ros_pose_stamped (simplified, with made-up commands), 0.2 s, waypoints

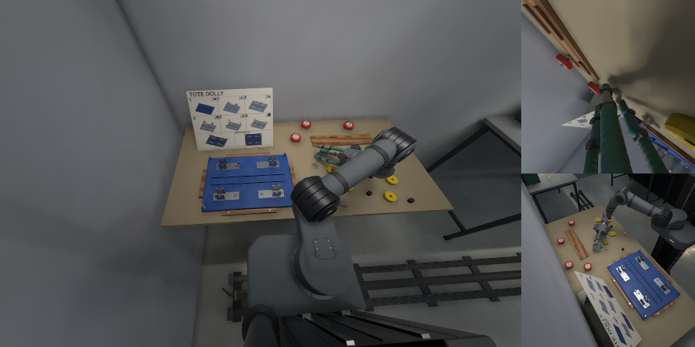R 611 -190 33, 70 59 -40, -31 -26 -91, 43. Base. Camera 11 164 733, 56 -4 -83, -6 -100 0
pose: {position: {x: 0.6105, y: -0.1896, z: 0.0325}, orientation: {x: -0.760, y: 0.351, z: -0.228, w: 0.496}}
gripper: {position: 0.0432}
base: {forward: 0.0000, left: 0.0000, turn_left: 0.000}

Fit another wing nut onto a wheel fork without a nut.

pose: {position: {x: 0.6105, y: -0.1893, z: 0.0306}, orientation: {x: -0.763, y: 0.352, z: -0.226, w: 0.492}}
gripper: {position: 0.0522}
base: {forward: 0.0001, left: -0.0005, turn_left: 0.000}
